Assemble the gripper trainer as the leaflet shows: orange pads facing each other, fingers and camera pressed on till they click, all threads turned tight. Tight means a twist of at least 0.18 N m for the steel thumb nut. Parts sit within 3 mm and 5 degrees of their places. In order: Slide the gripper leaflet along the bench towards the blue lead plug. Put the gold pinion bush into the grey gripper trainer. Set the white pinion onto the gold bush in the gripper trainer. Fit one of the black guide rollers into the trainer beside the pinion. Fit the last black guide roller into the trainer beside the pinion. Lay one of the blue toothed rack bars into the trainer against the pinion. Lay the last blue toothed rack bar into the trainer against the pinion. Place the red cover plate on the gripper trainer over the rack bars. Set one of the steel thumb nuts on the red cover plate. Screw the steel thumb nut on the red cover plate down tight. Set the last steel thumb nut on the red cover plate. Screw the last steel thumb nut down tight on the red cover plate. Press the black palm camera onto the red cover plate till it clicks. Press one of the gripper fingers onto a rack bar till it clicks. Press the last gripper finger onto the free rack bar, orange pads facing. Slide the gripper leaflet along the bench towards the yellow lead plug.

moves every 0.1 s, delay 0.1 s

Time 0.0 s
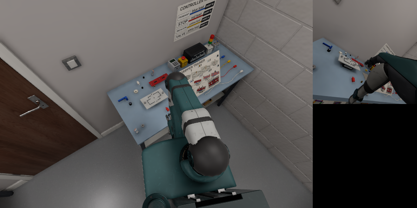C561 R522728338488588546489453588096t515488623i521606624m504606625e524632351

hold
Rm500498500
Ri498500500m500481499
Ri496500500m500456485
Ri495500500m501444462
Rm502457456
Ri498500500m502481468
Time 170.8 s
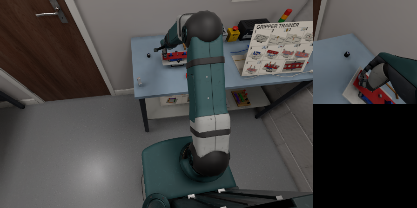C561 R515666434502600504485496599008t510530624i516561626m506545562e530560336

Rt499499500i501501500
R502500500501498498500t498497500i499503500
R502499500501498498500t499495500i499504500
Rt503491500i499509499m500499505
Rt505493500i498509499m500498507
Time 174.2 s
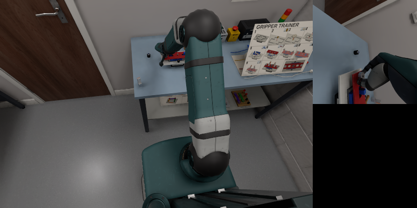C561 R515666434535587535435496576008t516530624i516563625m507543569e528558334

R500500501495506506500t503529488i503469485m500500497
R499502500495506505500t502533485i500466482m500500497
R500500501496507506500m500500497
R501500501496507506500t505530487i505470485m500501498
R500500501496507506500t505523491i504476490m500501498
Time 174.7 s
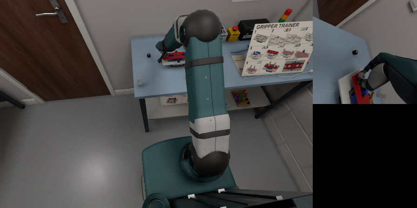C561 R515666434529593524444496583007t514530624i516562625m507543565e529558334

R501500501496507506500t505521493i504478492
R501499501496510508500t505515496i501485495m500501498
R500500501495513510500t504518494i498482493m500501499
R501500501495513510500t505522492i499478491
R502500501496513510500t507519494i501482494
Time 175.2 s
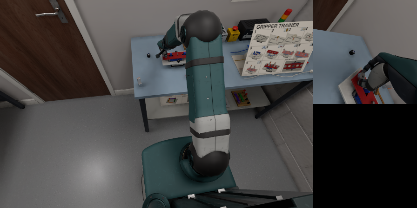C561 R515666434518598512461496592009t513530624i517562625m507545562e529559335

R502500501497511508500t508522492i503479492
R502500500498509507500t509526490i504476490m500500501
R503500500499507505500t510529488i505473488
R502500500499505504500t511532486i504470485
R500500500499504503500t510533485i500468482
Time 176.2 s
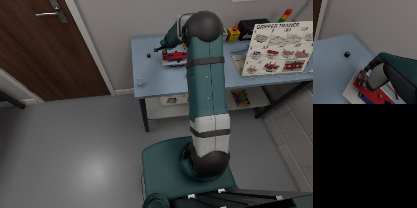C561 R515666434502600504484496599008t509530623i516561625m507545563e530560336

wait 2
R502499500500500500500t509518495i502484494
R502499500501499499500t499500500i500499500
R502499500501498498500t500498500i500502500
R502498500500498498500t500496500i500504500
Rt502493500i499507500m500499503
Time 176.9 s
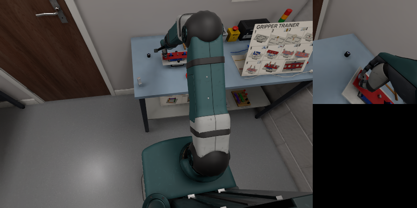C561 R515666434504600505482496598011t509529623i516563625m507545563e530560336

Rt504493501i499508500m500499506
Rt504496501i499505500
Rt503499501m500500506
Rt502500500m500500505
Rm500499505
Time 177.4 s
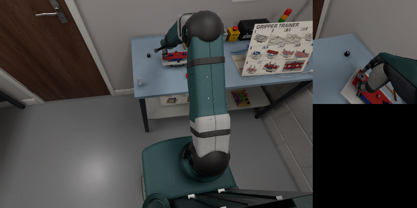C561 R515666434505600505481496598021t513522624i515571625m507544569e530559335

R500499500t501494500i500506500
R500493500t501492500i500508500
R502487498
R515485489500503500500
R530488478500505501500t500498500
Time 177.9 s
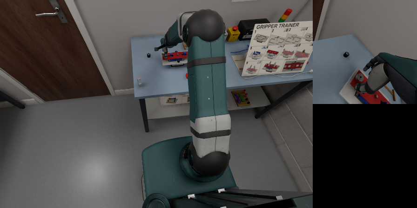C561 R516663434505600505482496598030t515516624i515578625m507543574e531558334

R538493473500507501500
R540498472499507500500
R540502472499508500500
R541504471500508500500
R541506471500508500500
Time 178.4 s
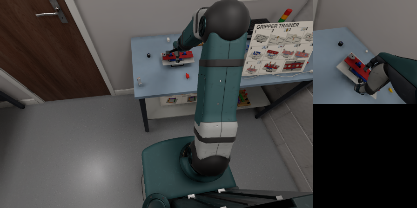C561 R535660420504600505494496600032t515514624i515579625m507543574e538548325

R541507472499509500500
R541508472499509500500
R541509472500509500500
R541510471500510500500
R541511471499510500500
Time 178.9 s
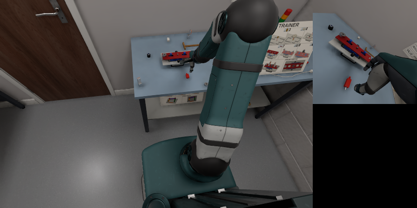C561 R556664404504600504511495599032t515514624i515579625m507543574e546543318

R541512472499510500500
R540514474500510500500
R535514476500509500500
R528512481500508500500
R517507489
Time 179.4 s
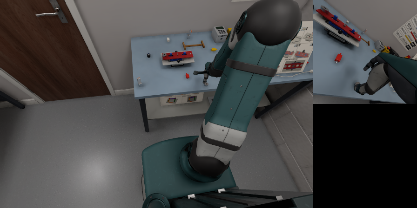C561 R575671389504600503529496596032t515514624i515579625m507543574e554543316

hold
hold
R501500499
R501502500t500506500i500495500
R501511503
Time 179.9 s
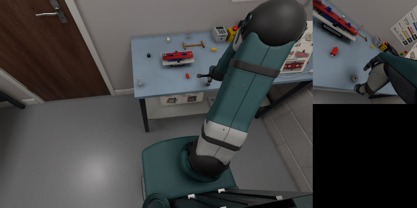C561 R580672386504600503533496594032t515514624i515579625m507543574e556544316

R502520506
R502521506t500504500i500496500
R501519503t500504500i500496500
R500513501i500496500
R500507500t500504500i500496500
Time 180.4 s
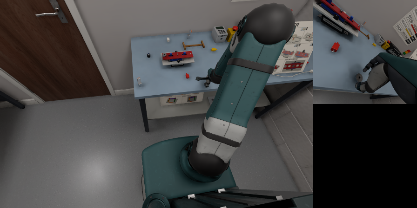C561 R580680388504600503533496594023t515520624i515573625m507543574e559550323

R500503500t500504500i500496500
Rt500504500i500496500
Rt500504500i500496500
Rt500504500i500496500
Rt500505500i500496500
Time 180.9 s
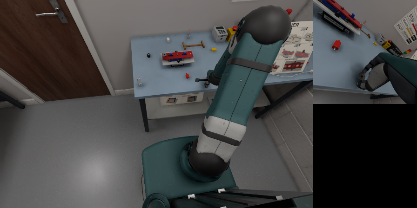C561 R580683388504600503533496594014t515526624i516567625m507543574e560551325

Rt500505500i500496500
Rt500502499i500498499
Rt500507498i501493498m500500498
Rt501511496i502488496m500500497
Rt501512496m500500497
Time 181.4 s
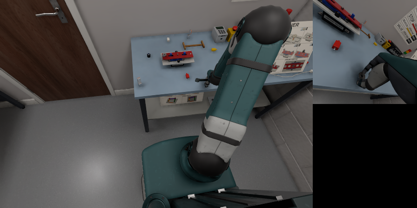C561 R580683388504600503533496594010t515529625i515565625m507543574e560551325

R500499500t501512497i502488497m500500497
R500495500i501488497m500500497
R500488501m500500497
R497475508500499500500m500500497
R492465517500497500500
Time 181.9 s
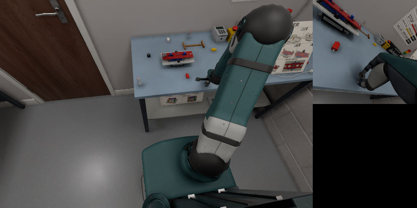C561 R581681389504600503533496594009t516530624i515564625m507543569e559550323

R487464528499496500500m500500497
R485469536499495500500
R482477542500494500500m500500497
R480483544501494500500
R479489545500494500500
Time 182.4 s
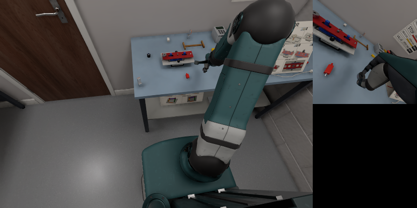C561 R574664405504600503525496597009t516530624i515563625m507543565e553545319

R479492546500494500500m500501499
R478496547501495500500
R479499546501495500500
R481503541501496500500
R484505533501497500500
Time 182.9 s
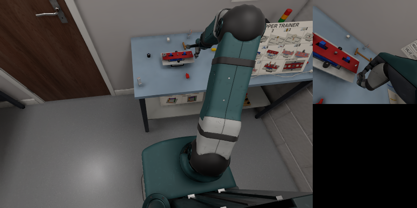C561 R564661430503600503514497599009t516530624i515563625m507544563e549555331

R491503518
hold
R499500500
hold
R499501500500500500500
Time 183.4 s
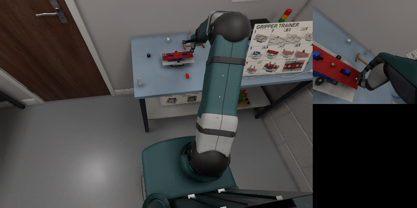C561 R559662439503600504511496599009t516530624i515563625m507544563e548560336

R500503500
R500506500t499512496i502488496
R500507500
R500506500
hold
